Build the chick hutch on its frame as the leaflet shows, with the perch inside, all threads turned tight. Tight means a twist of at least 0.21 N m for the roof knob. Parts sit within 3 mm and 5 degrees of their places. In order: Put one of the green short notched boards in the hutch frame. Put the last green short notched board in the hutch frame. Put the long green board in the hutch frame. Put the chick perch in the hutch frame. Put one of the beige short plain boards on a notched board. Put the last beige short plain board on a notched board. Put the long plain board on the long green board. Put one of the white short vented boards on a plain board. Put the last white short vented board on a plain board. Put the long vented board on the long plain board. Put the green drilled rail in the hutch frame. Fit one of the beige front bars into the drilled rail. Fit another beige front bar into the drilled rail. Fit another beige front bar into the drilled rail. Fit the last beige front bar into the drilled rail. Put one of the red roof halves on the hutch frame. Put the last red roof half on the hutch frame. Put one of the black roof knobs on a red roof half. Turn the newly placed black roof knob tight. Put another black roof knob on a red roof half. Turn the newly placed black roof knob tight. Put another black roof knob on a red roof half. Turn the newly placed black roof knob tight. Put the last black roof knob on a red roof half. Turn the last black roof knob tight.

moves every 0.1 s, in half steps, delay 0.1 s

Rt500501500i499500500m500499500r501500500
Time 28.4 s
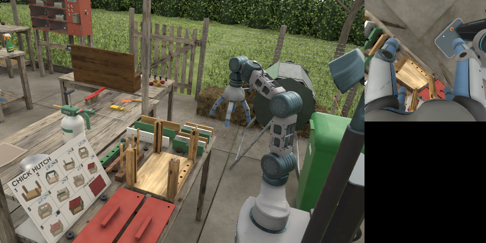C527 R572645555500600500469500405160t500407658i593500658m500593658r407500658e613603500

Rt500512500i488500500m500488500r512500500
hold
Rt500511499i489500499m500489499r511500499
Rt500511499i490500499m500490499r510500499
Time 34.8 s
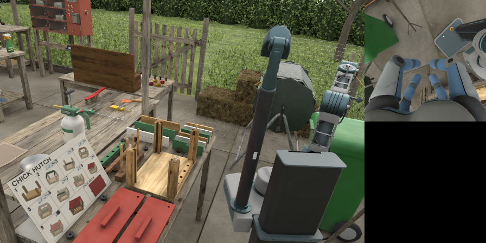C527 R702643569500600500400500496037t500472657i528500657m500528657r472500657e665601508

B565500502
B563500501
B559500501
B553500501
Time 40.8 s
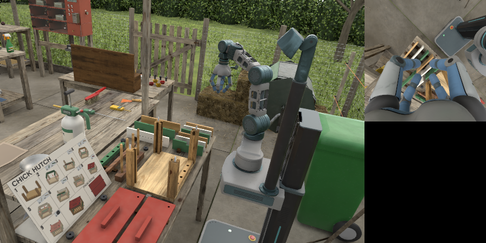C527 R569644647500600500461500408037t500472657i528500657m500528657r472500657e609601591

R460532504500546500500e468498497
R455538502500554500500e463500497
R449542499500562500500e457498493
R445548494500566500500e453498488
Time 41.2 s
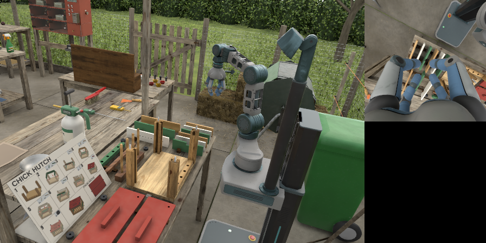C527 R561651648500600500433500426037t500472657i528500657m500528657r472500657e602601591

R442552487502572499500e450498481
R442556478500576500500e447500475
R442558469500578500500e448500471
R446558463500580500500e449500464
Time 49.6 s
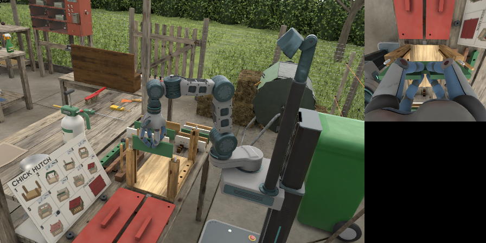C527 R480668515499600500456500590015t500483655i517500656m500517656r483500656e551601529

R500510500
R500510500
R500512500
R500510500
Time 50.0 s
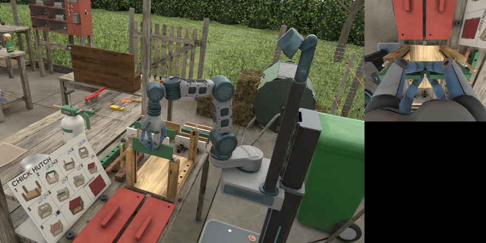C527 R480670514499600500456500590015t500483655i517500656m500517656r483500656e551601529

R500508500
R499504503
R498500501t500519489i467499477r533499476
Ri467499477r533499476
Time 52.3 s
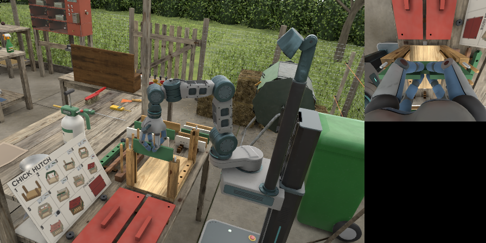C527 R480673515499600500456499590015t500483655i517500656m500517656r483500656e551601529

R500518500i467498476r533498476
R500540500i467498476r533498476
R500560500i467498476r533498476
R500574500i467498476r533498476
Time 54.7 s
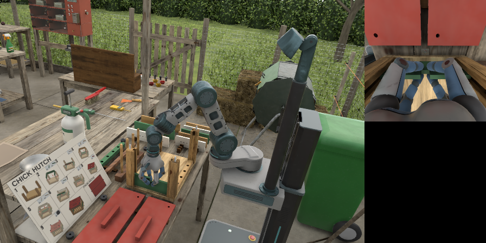C527 R480723515499600500456500590020t500480656i520500656m500519656r481500656e532608525

Rt500490502i510500501m500511501r489500501
Rt500494502i507500501m500508501r493500501
R500498500t500498501i503500501m500503501
R500478500
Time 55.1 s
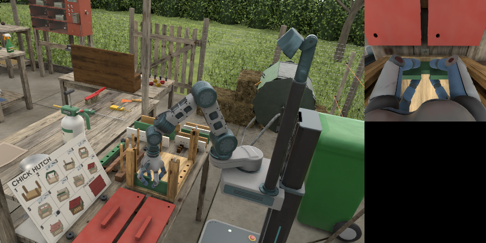C527 R480723515499600500456500590040t500470657i529500657m500529657r471500657e532608525

R501452502
R504420509
R509394520
R515384533
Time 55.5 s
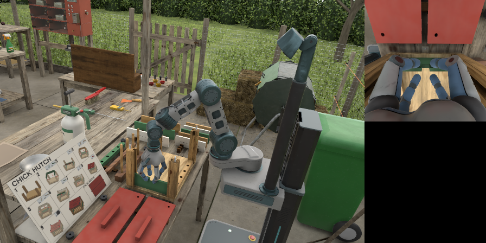C527 R481713515499600500456499590041t500470657i530500657m500530657r471500657e539605527

R520386546
R530406568
R540428590
R547458606
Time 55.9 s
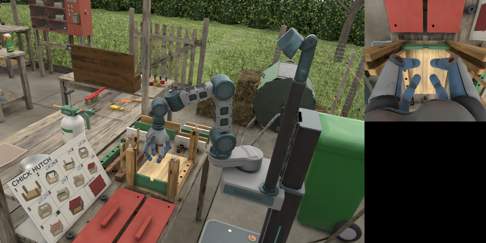C527 R485689525498600500456499590040t500470657i530500657m500530657r471500657e554601534

R551484615
R553496619
R553500619
R552500617
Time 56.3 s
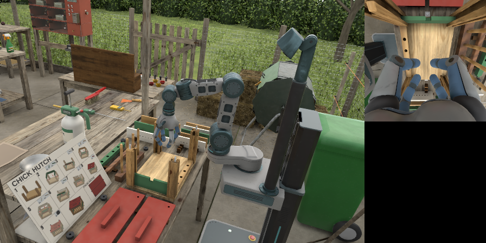C527 R496684549498600500456500590040t500470657i530500657m500530657r471500657e566601541

R552500617
R552502617
R554502616
R553504614
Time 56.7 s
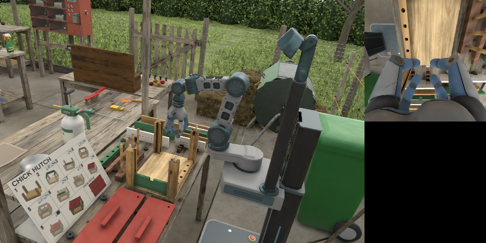C527 R507684575499600500456500590040t500470657i530500657m500530657r471500657e573601548

R551506615
R551512615
R551514615
R551516615
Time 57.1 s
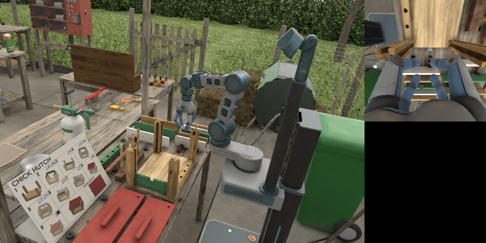C527 R519685600499600499456500590040t500470657i530500657m500530657r471500657e573601556

R551516615
R551516615
R550518613
R549518610
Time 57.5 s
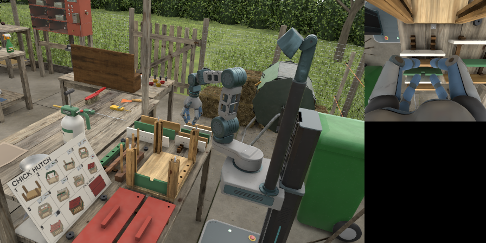C527 R530689625499600499456500590040t500470657i530500657m500530657r471500657e571600570

R546516604
R535512579
R523508551
R511502524502500499500
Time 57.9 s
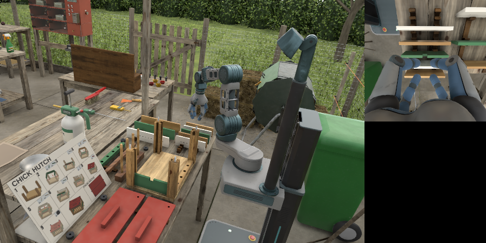C527 R540692647499600499456500590040t500470657i530500657m500530657r471500657e570602586

hold
hold
hold
hold
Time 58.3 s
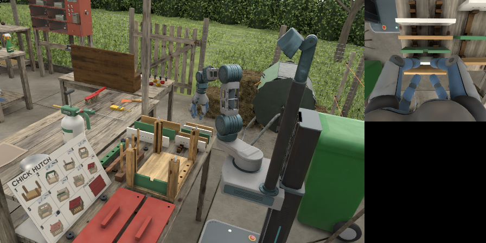C527 R541693650500600500456500590040t500470657i530500657m500530657r471500657e570602589

hold
R498518496
R496538491
R493564484
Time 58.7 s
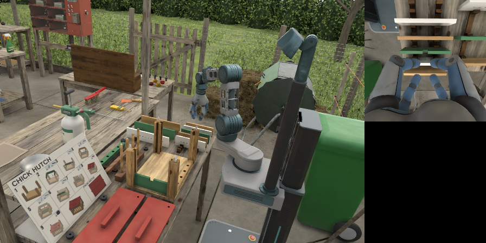C527 R541695649500600500456500590040t500470657i530500657m500530657r471500657e570602589

R491580480
R493580484500502500500
R497570488
R499562494
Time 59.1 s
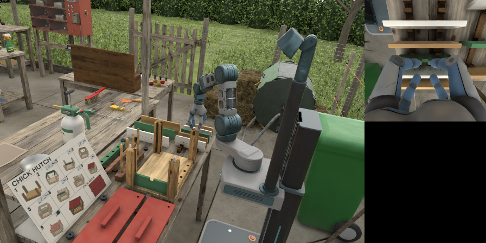C527 R539712646500600500457500590040t500470657i530500657m500530657r471500657e566604593

R499556498
R500546500
R500534500
R499516498
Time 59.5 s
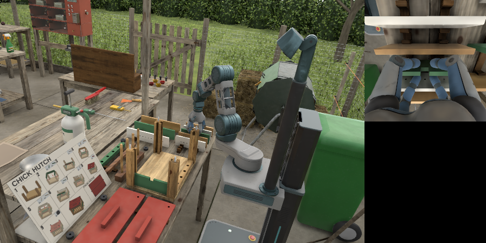C527 R539723645500600500457500590040t500470657i530500657m500530657r471500657e562607599

R499504498
hold
hold
Rt500505500i494500500m500494500r505500500
Rt500512500i488500500m500488500r511500500
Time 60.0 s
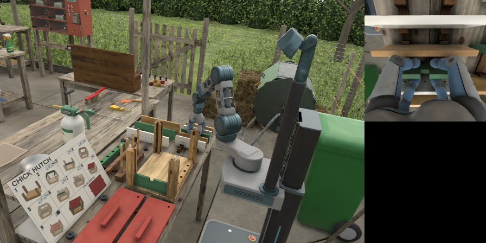C527 R539724645500600500457500590040t500470657i530500657m500529657r471500657e562607600

Rt500512500i488500500m500488500r511500500
Rt500505500i495500500m500495500r505500500
Rt500506496i489500494m500488494r511500495
Rt500515490i475500484m500474484r525500485
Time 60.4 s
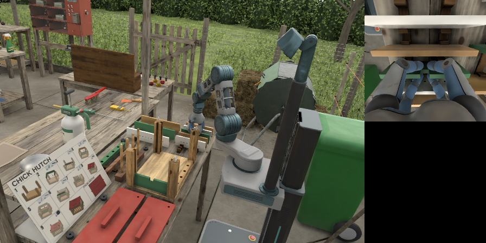C527 R539724645500600500457500590021t500480658i520500658m500520658r479500658e562607600

Rt500524485i464500475m500464474r535500475
Rt500522487i466500476
R500496500r533500477
R500478500
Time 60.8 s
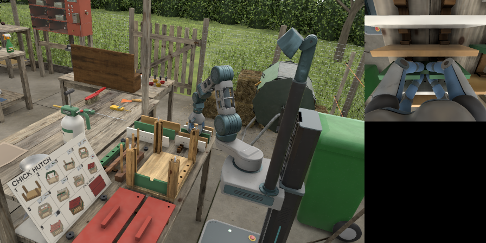C527 R539724645500600500457500590015t500483655i517500656m500517656r482500656e562607601

R499452498
R494422487
R488402477
R483390472
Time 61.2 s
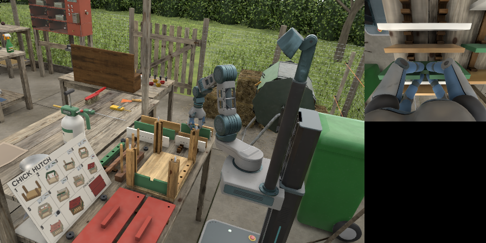C527 R538712643499600500457500590015t500483655i517500656m500517656r482500656e565604594

R481386471
R480386470
R481388467
R481388467500498500500
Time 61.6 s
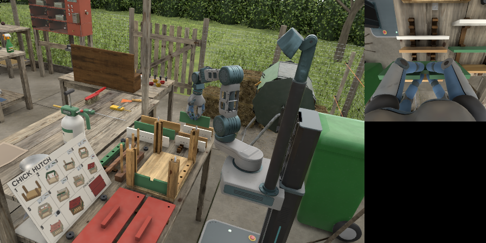C527 R534687637499600500457499590015t500483655i517500656m500517656r483500656e569601579

R480388465501498502500
R473394455504498505500
R465406441510500509500
R454430422510500509500
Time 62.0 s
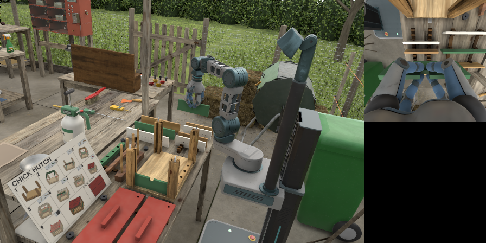C527 R529664628497600504456495590015t500483655i517500656m500517656r483500656e573600569

R447456410506500508500
R442482403501498506500
R441498402496498502500
R442512403493500499500
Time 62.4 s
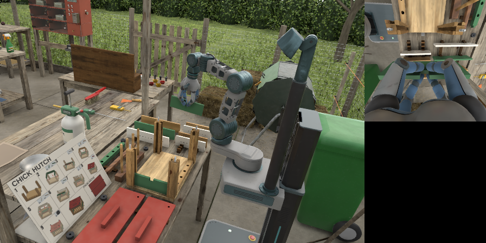C527 R518656609491599508456489589015t500483655i517500656m500517656r483500656e576602557

R446522412490500493500
R462532438489500490500
R471538460490500487500t500520488
R485542481
